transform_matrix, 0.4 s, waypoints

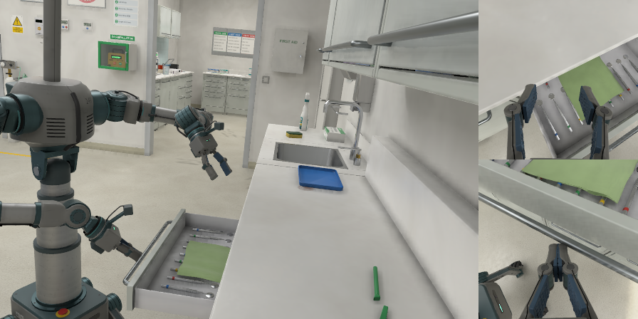R 494 -73 19, 41 62 -67, 83 -56 0, 0. L 580 194 231, 72 -6 -69, -8 -100 0, 60. Base. Camera 1228 -785 609, -49 83 -27, 84 53 9
right matrix: 0.375 0.830 0.412 0.494 0.557 -0.557 0.616 -0.073 0.741 -0.002 -0.671 0.019; gripper: 0.000
left matrix: 0.687 -0.084 0.722 0.580 -0.060 -0.996 -0.059 0.194 0.724 -0.003 -0.690 0.231; gripper: 0.060
base: 0.000 0.000 0.000

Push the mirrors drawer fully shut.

right matrix: 0.370 0.828 0.421 0.589 0.553 -0.561 0.616 -0.029 0.746 0.004 -0.665 0.021
left matrix: 0.687 -0.085 0.722 0.580 -0.060 -0.996 -0.061 0.195 0.725 -0.001 -0.689 0.231
